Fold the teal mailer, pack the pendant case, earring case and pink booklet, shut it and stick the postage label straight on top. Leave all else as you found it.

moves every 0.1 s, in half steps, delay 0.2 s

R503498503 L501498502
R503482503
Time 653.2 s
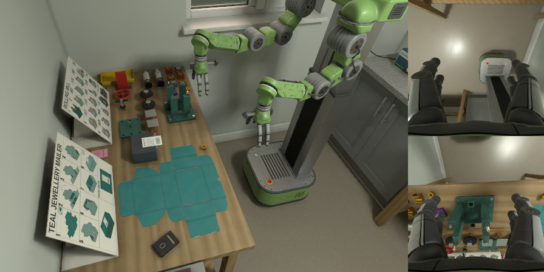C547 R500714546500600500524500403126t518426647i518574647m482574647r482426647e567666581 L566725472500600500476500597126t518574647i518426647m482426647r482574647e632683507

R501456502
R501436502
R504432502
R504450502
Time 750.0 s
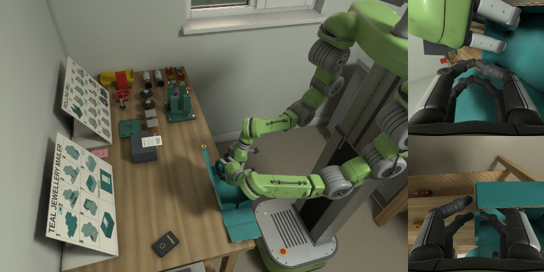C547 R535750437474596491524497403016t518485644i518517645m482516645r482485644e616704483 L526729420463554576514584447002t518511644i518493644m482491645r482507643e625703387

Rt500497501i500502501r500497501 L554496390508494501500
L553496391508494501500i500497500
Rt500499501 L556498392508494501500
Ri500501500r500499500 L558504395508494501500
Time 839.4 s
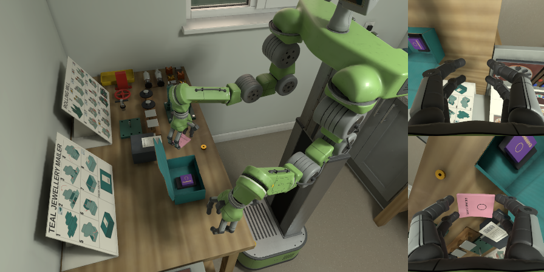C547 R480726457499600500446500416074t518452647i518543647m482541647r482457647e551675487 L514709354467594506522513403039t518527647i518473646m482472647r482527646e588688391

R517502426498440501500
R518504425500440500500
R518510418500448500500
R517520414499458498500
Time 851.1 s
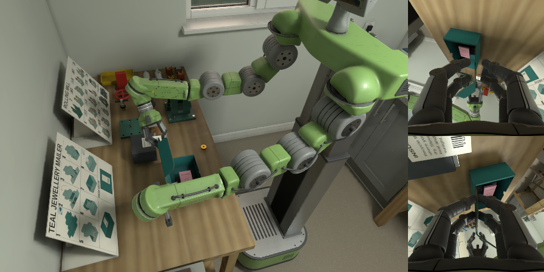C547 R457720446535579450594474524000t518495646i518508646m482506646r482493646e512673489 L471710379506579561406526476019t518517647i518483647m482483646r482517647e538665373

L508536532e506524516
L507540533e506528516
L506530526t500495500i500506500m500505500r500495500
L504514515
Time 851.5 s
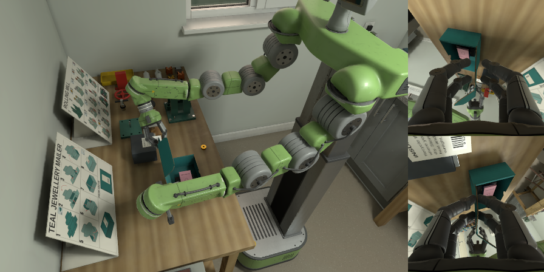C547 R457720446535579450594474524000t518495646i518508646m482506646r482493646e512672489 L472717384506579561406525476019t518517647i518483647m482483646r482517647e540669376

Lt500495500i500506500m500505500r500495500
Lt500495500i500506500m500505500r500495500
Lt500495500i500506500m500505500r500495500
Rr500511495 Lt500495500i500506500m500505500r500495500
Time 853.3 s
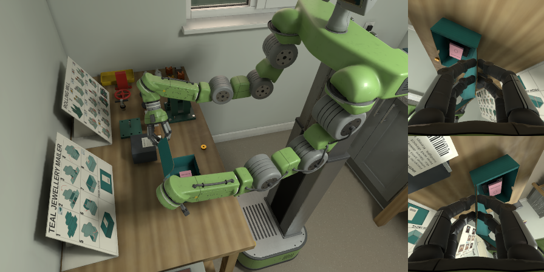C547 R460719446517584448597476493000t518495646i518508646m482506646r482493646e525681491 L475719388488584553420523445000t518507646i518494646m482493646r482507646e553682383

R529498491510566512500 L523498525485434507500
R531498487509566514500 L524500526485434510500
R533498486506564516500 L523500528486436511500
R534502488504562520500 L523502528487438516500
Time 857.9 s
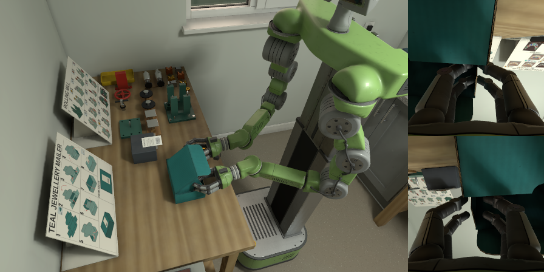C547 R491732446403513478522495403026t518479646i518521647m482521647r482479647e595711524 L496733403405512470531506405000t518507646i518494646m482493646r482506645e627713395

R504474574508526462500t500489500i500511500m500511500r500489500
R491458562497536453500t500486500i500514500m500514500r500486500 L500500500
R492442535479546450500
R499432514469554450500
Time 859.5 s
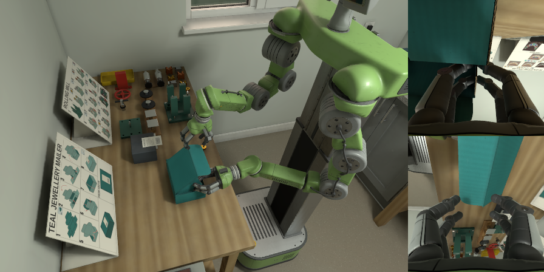C547 R494710439487599508408491462055t518464646i518536647m482536647r482464647e556679480 L496733403405512470531506405000t518507646i518494646m482493646r482506646e627714395

R502512465
hold
hold
hold
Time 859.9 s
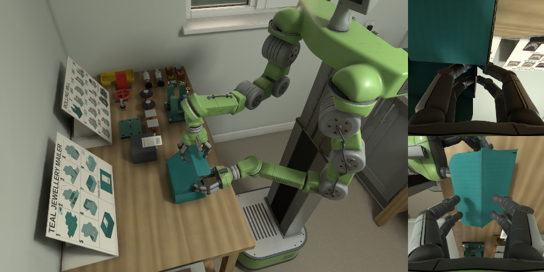C547 R495713426502600501404502474055t518464646i518536647m482536647r482464647e549673474 L496733403405512470531506405000t518507646i518494646m482493646r482506646e627714395

hold
R500500500
R498508501501500494500
R498514501502500490500 Lt501490495i500512494r500492497
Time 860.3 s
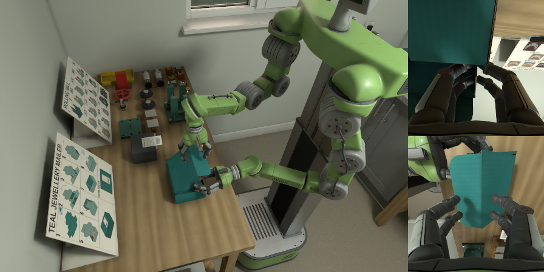C547 R495713426502600501404502473055t518464646i518536647m482536647r482464647e549674474 L496733403405512470531506405000t518507646i518494646m482493646r482506646e627714395

R498518501503498487500
R499518498503498487500 Lt500492496i500509496m500509496r500494498
R498518501504498489500 Lt500497499i500503499m500503499r500498499
R498518501502498490500 Lt500501500i500499500m500499500r500501500
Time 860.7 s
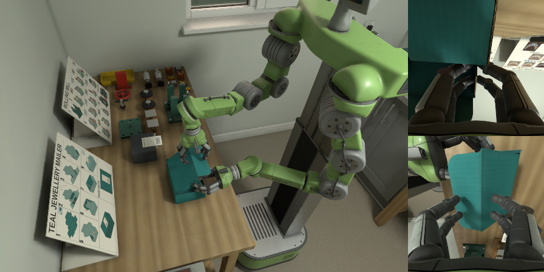C547 R494716426509600502404509473055t518464646i518536647m482536647r482464647e546672472 L496733403405512470531506405000t519507646i518494646m482493646r482507646e627714395

Lt500501500i500499500m500499500
Lt500502500i500498500m500498500r500502500
R501498502500500500500 Lt500502500i500498500m500498500r500502500
L505498503t500506500i500493500m500494500r500506500
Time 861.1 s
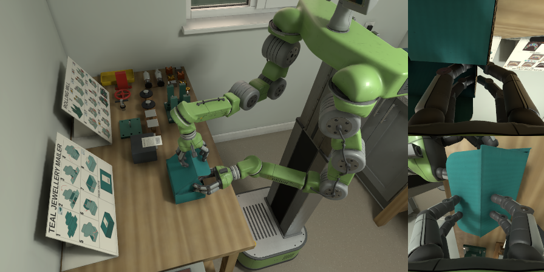C547 R494720426515599504405515472055t518464646i518536647m482536647r482464647e544672471 L496733403405512470531506405000t518509646i518493647m482491646r482508646e627714395

L529496510t500512500i500488500m500489500r500512500
R503500500 L554496512499500498500t500513499i500489500
L568494498498496491500t500507500i500492500
L565494478499492483500t500496500i500504500m500503501r500497501
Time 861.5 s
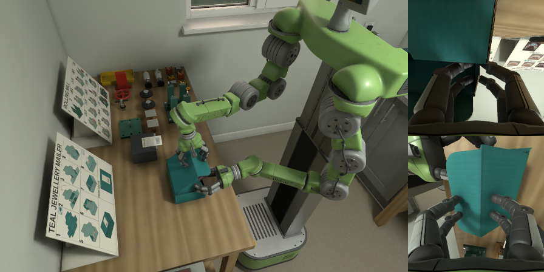C547 R494720426515599504405515472055t518464646i518536647m482536647r482464647e544671471 L500733404405512470531506405018t518518647i518484647m482484646r482516646e631713392

L543494446502488465500t500496501i500505500m500504501r500496501
L516496425506490451500t500495500
L485496437513500447500t500495500i500506500m500506500r500494500
L463496458520510452500t500494500i500505500m500506500r500494500
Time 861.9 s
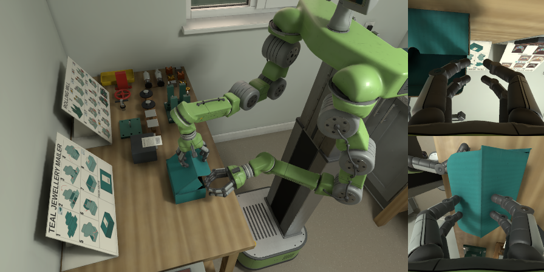C547 R494720426515599504405515472056t518464646i518536647m482536647r482464647e544672471 L511732396411530465537500407018t518519647i518484647m482484647r482517647e639708392

L448496468526516453500t500495500i500505500m500506500r500494500
L439498467529520447500t500495500i500506500m500506500r500494500
L433500470535524448500t500495500i500505500m500506500r500494500
L423502476545524455500t500495500i500506500m500506500r500494500
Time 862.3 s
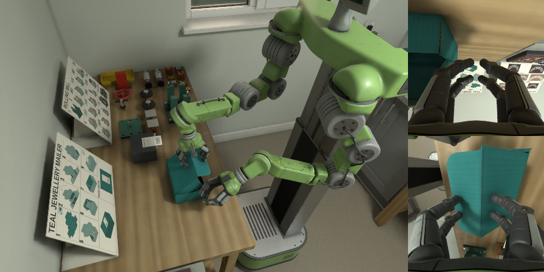C547 R494720426515599504405515472056t518464646i518536647m482536647r482464647e544672471 L505733387424559474532501405008t518513647i518489647m482489647r482511647e629709404

L414504483555522460500t500495500
L412506487559520464500t500497499i500504499m500505498r500495498
L414508491557520466500t500493497i500510496m500511495r500489495
L422508494553516469500t500496498i500507497m500507497r500492497
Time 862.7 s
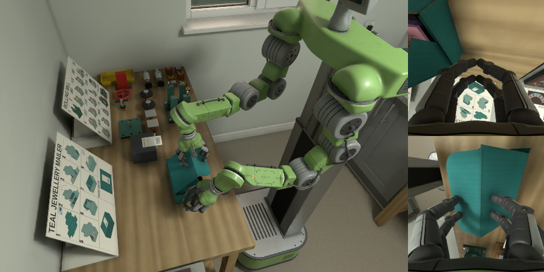C547 R494720426515599504405515472056t518464646i518536647m482536647r482464647e544672471 L489735382446584508519522404000t518508647i518494647m482493648r482507648e592707400

R503498503 L431506495548514473500t500496498i500507497m500507497r500492497
L442510512542512478500
L458514543531508484500
L472520573522502489500i500506497r500493496
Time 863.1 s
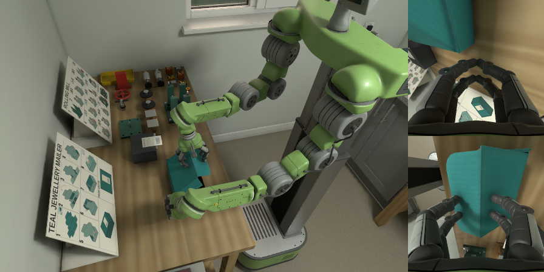C547 R494720426515599504405515472056t518464646i518536647m482536647r482464647e544672471 L472737381468583546516553417000t518507647i518495647m482494648r482506648e562694384

L483522589516500492500
L487522591515500496500m500506496
L489522590513500497500r500494497
L492518572510500497500t500497498i500505497m500506497
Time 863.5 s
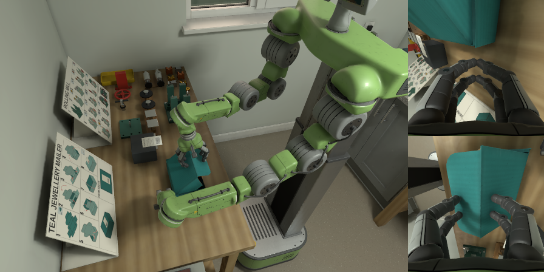C547 R494720426515599504405515472056t518464646i518536647m482536647r482464647e544671471 L465740393478575563519566427000t518507647i518495647m482494648r482506647e551688383

L496508539
Lm500506498
Li500505498
Lr500495497
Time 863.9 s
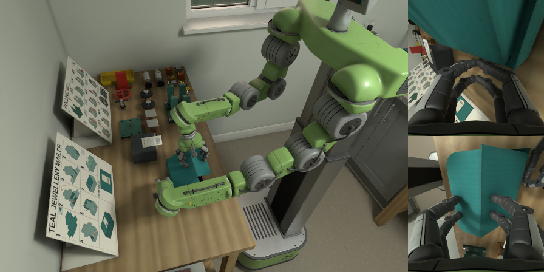C547 R494720426515599504405515472056t518464646i518536647m482536647r482464647e544671471 L463743407480571568520571432000t518507646i518495646m482494647r482506647e549689387

L503498500m500505497
Lr500495498
L503498503i500505498r500495498
R504500502 Lt500497499
hold
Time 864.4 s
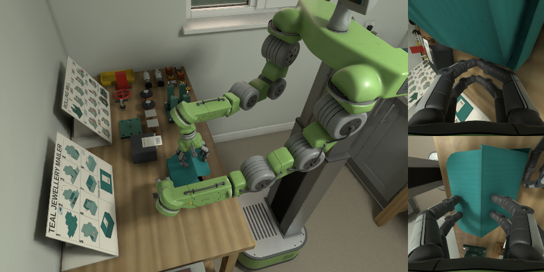C547 R494720426515599504405515472056t518464646i518536647m482536647r482464647e544671471 L463743407480571568520571432000t518507646i518495647m482494646r482506646e549689387

L501498502i500504498
hold
R503500503498500501500
R501504502496500511500 L507498502t500498499r500496498
R501510502494500521500i500499499m500499499e530532517 L511498504m500504498
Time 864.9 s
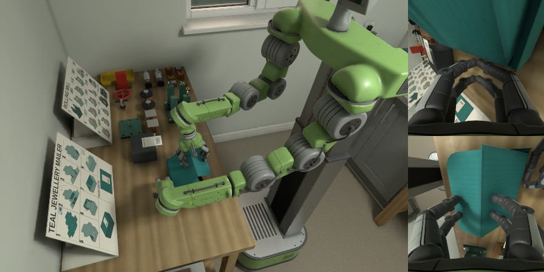C547 R494720426515599504405515472056t518464646i518536647m482536647r482464647e545672472 L463743407480571568520571432000t518507646i518495646m482494646r482506646e549689387

R501516502493500526500 L514498504
R496518501494500524500 L512498505
R492522499494500518500i500501500m500501500 L508496504
R485522497496500511500
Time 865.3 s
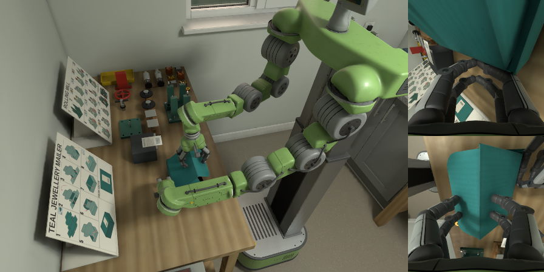C547 R494722426502600500404502472055t518464646i518535646m482535646r482464647e550677474 L464744408480571568520571432000t518508646i518495646m482494646r482506646e551690388

R483520496500500503500 L501502502
R482516494500500497500t500501500r500501499
R490510498500500497500
R497504500
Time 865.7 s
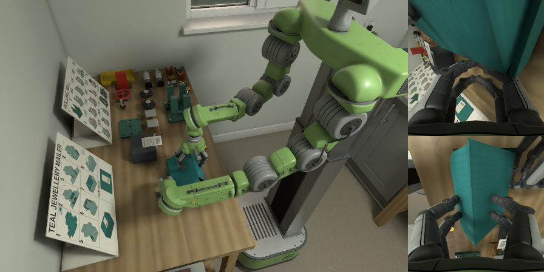C547 R491726425494600498404494472056t518464647i518536646m482536646r482463647e551683475 L465743408480571568520571432000t518508646i518495646m482494646r482506646e552691388

R501500502500500500500r500502500
Lm500504498
Rt501502500
R501500502498500501500i500500501m500499501
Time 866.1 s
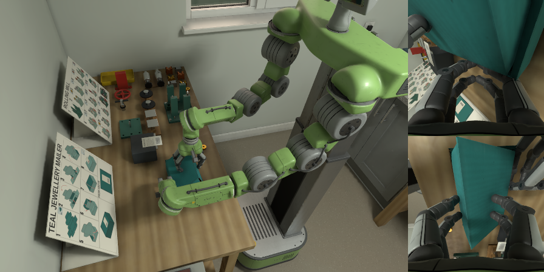C547 R489727425496600499404496472056t518464647i518536646m482536646r482464646e549683474 L465743408480571568520571432000t518508646i518495646m482494646r482506646e552691388

R507510502496498514500 Lr500497498
R511520504493498526500
R518524506490498532500
R519524507490498532500
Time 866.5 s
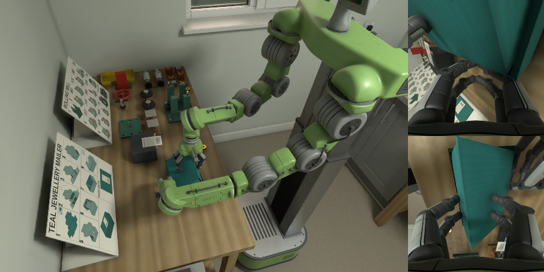C547 R489728425492600497405492471056t519464647i518536647m482536647r482464646e551684475 L465744408480571568520571432000t518508646i518495646m482493646r482506646e552691388

R516522507494500524500t499501500r500501501
R512518505i500499499
R510514502502500490500
R507510502508500472500i500498499
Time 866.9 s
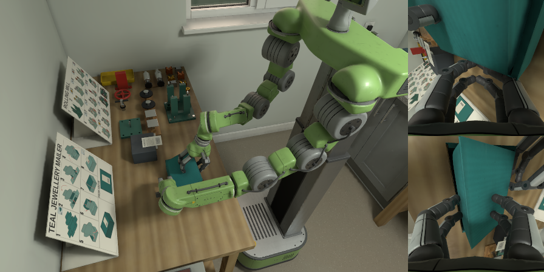C547 R492733426472596491409471472056t519465647i518537647m482537647r482465646e562694483 L465743408480571568520571432000t518508646i518495646m482494646r482507646e552691388

R504506502512500464500i500497500m500497499
R504506502511500463500t500499500i500499500m500496499r500500499
R503508503509500467500r500499499
R503510503508500472500
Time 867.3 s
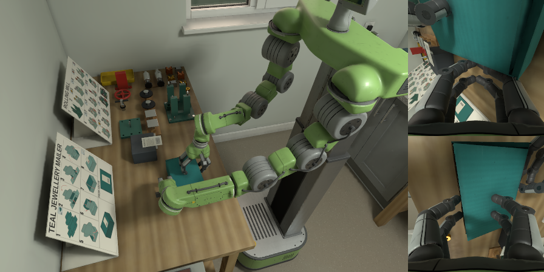C547 R493735426487599496405486471055t518465647i518536646m482538647r482465647e557690479 L465744408480571568520571432000t518508646i518495646m482494646r482507646e552691388

R503506503506500482500r500499500
Lm500503498
R504504502
Ri500500501 Lm500503499
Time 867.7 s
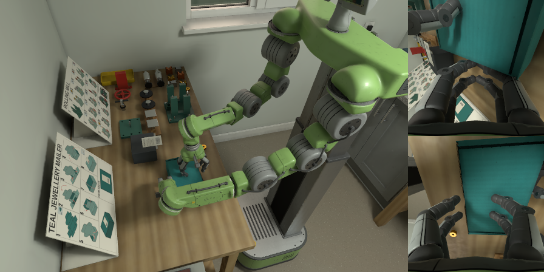C547 R494736426507600502405507471056t518464647i518536646m482535646r482464646e549684474 L465744408480571568520571432000t518508646i518495646m482494646r482507646e552691388

R504500502 L502494499
R504480502m500500501 L506470476493498501500
R499456506500500503500t500502500i500498500m500498500r500502500 L514444454486498501500
R485456536492502525500t500508500i500492500m500493500r500508500 L536438447483498501500
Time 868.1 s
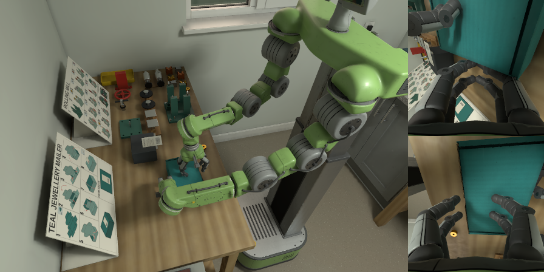C547 R494736426507600502405507471056t518464647i518537647m482534646r482464646e549684474 L465743408480571568520571432000t518508646i518495646m482493646r482506646e552691388

R472476573486502548500t500512500i500488500m500488500r500512500e570544569 L563448451482498500500
R462488599483504564500t500512500i500488500m500489500r500512500e596560591 L578454456482498500500
R457488605482504569500t500505499i500492499m500493499r500507499 L579454458482500500500
R453492606482504572500t500502500i500498500m500498500r500501500 L580458455483500498500
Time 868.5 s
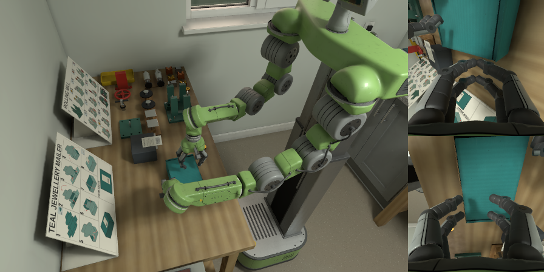C547 R490730433490599497405490472043t518471647i518530647m482529647r482470647e556686482 L472733397478578559521563425000t518508646i518495646m482493646r482506646e559690387

R449494605482504575500t500503499i500495499m500495499r500505499 L579458451483498498500
R448494603481506578500t500514496i500481494m500482494r500518494 L559470462486500499500
R448496603481506578500t500501500i500498500m500499500r500501500 L529484481
R452508584487504563500t500504500i500494499m500495499r500505499 L507496496
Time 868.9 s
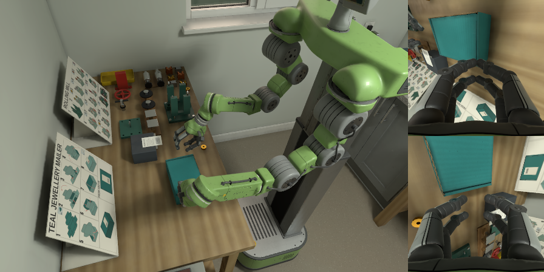C547 R478728457439577483425437481026t518479646i518521646m482520646r482479646e585701502 L490723386476585547522552417000t518508646i518495646m482493646r482506646e573690389

R455528553492504540500t500493502i500509503m500509503r500492503 L501500502500500497500
R465530524497502521500
hold
R500502503
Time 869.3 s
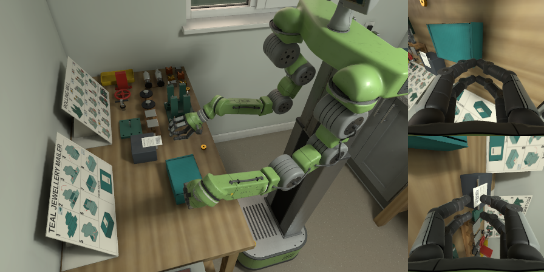C547 R467730471415549480452413489019t518481646i518517646m482517645r482483645e594706503 L492722385477586545523550416000t518508646i518495646m482493646r482506646e573689389

R504498502
hold
hold
hold
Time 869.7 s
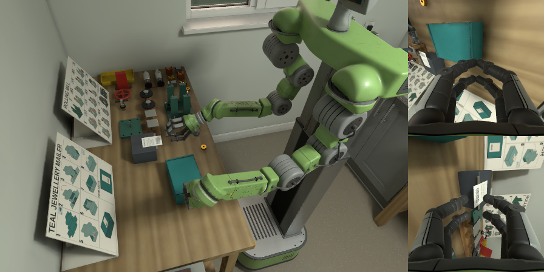C547 R466731471414547480454412489026t518479646i518521647m482521646r482479646e594706503 L492722385477586545523550416000t518508646i518495646m482493646r482506646e573689389

R499500498
Li500503498
hold
hold
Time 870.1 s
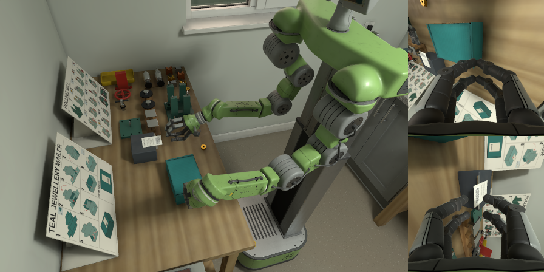C547 R465731471414547480454412489026t518479646i518521647m482521646r482479646e594706503 L492722385477586545523550416000t518508646i518495646m482493646r482506646e573689389

R487514497
R469528494
R460526492
R462514492
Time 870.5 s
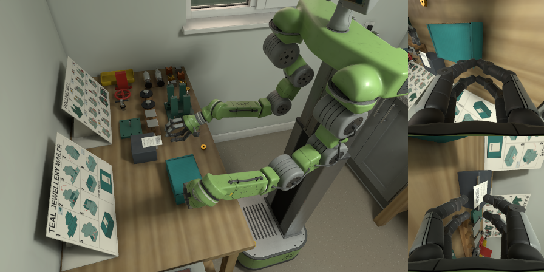C547 R464734470414547480454412489026t518479646i518521647m482521646r482479646e591707502 L492722385477586545523550416000t518507646i518494646m482493646r482506646e573689389

R465506492 Li500504499
R471502493
R483500496 Lr500496499
hold
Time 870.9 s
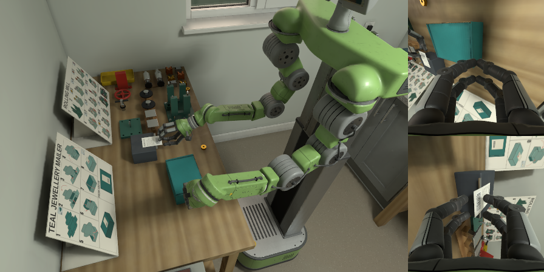C547 R456737469414547480454412489026t518479646i518521647m482521646r482479646e585708501 L492722385477586545523550416000t518507646i518494646m482493646r482506646e573689389

R500498500 Lm500504498
Rt500502500i500497500m500498500r500502500 Li500504498
Rt500504500i500495500m500496500r500504500
Ri500495500
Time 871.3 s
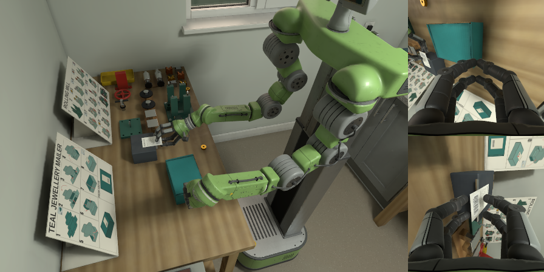C547 R453737468414547480454412489026t518479646i518521647m482521646r482480646e582709500 L492722385477586545523550416000t518508646i518495646m482493646r482506646e573689389

Rt500504500i500495500m500496500r500504500
Rt500504500i500495500m500496500r500504500
Rt500504500i500495500m500496500r500504500
Rt500504501i500495500m500496501r500504501
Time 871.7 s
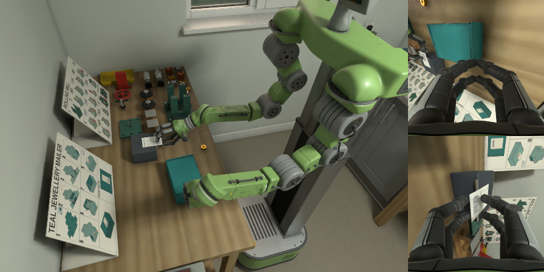C547 R453737468414547480454412489016t518483646i518516647m482516646r482484646e582709500 L492722385477586545523550416000t518508646i518495646m482493646r482506646e573689389

Rt500504501i500495500m500496501r500504501
Rt500504500i500495500m500495500r500505500
Rt500506500i500495500m500494500r500506500
Rt500506500i500495500m500494500r500506500
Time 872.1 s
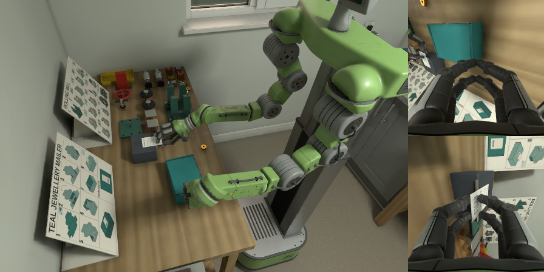C547 R453737468414547480454412489005t518488647i518510647m482512647r482488647e582709500 L492722385477586545523550416000t518508646i518495646m482493646r482506646e573689389

Rt500505500m500495500r500505500
Rt500502499i500495498m500496498r500504498
Rt500504497i500492496m500493496r500506496
hold
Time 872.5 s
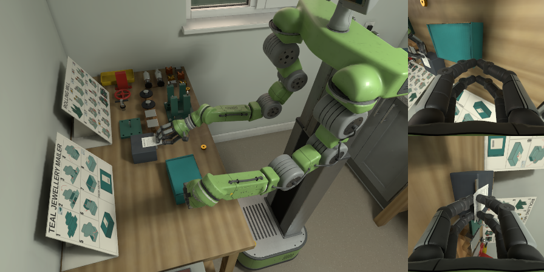C547 R454737468414547480454412489000t518493648i518508648m482508648r482493648e582709500 L492722385477586545523550416000t518508646i518495646m482493646r482506646e573689389

Rm500494497
Rr500505498 Lm500503499
Lr500497499
Lr500497498
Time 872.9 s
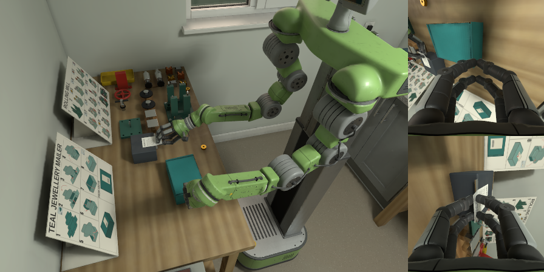C547 R453737468414547480454412489000t518493646i518506647m482507646r482493646e582709500 L492722385477586545523550416000t518508646i518495646m482493646r482506646e573689389

Li500503498
R504494502
R506486501 Lt500498499r500497499
R513476503
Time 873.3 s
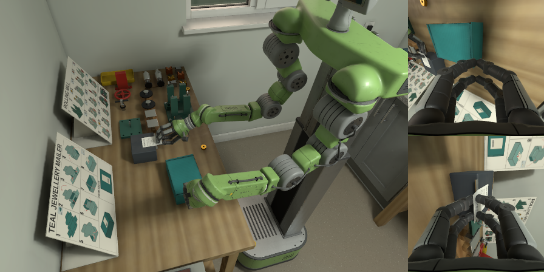C547 R453736468414547480454412489000t518493646i518506647m482507646r482493646e582709500 L492722385477586545523550416000t518507646i518494646m482493646r482506645e573689389

R521468506
R524466506
R524464506
R532456507
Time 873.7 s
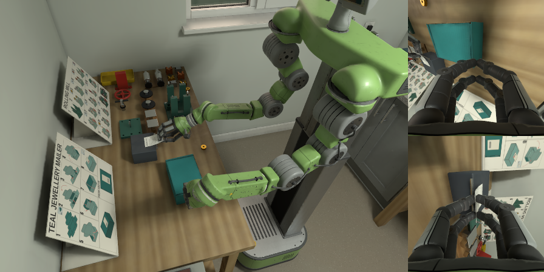C547 R456732469414547480454412489000t518493646i518506647m482507646r482494646e584708501 L492722385477586545523550416000t518507646i518494646m482493646r482507646e573689389

R542444510
R549440512
R549440512 Li500504499
R532460507 Lm500504499
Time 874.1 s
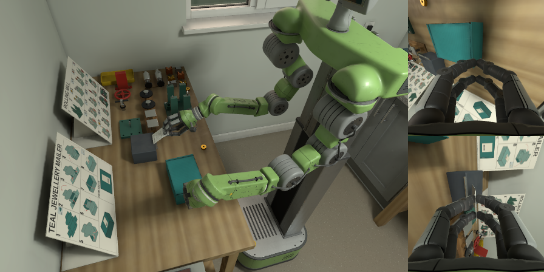C547 R463722470414547480454412489000t518493646i518506647m482507646r482494646e590705502 L492722385477586545523550416000t518507646i518494646m482493646r482506646e573689389

hold
Lr500496499
Lm500504498
R503500495
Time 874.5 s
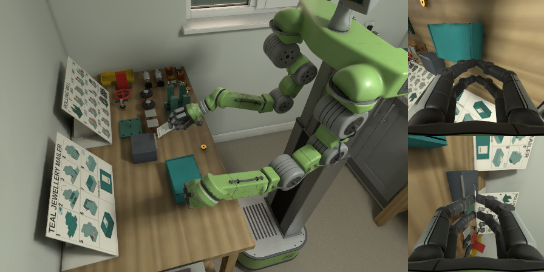C547 R469715472414547480454412489000t518493646i518506647m482507646r482494646e595703504 L492722385477586545523550416000t518508646i518494646m482494646r482507646e573689389

R518504459500498497500 Lr500496498
R535508419502496493500
R542510400502496490500
R542510397503496487500
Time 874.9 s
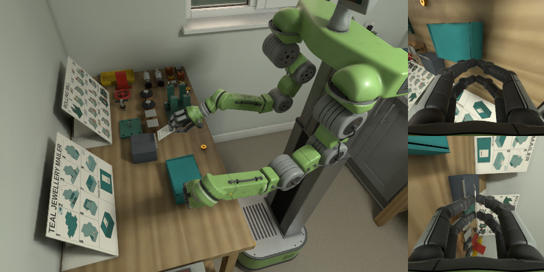C547 R471717463416549479452413488000t518493646i518506647m482507646r482494646e594703506 L492722385477586545523550416000t518508646i518495646m482494646r482506646e573689389

R541512396503494487500
R541512396501494489500
R542512397501494489500
R540510404501494489500
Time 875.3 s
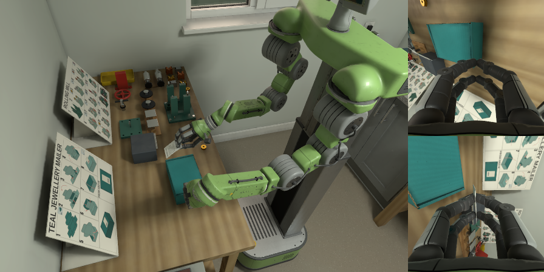C547 R479719444420556478446417485000t518493646i518506647m482507646r482494646e588703506 L492722385477586545523550416000t518508646i518495646m482494646r482506646e573689389

R527506439501496492500
hold
Lm500503499
Lr500497499
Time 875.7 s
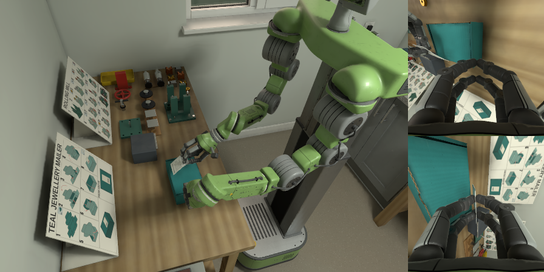C547 R486721427424561477442421483000t518493646i518506647m482507646r482494646e580703501 L492722385477586545523550416000t518508646i518495646m482494646r482506646e573689389

hold
Lm500503498
R503504500500500497500
R508514501501498494500 Lr500497498
